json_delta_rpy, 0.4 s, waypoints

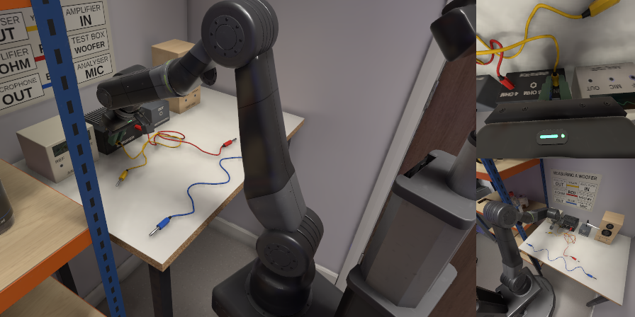R 620 138 54, 44 14 -88, -31 95 0, 12. Camera -209 439 573, 59 -57 -56, -66 -75 7

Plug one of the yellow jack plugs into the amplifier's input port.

{"arm": {"position": {"x": -1.9, "y": 0.1, "z": 0.3}, "rotation": {"roll": 0.0, "pitch": 0.2, "yaw": 0.1}, "grip": 0.30}}
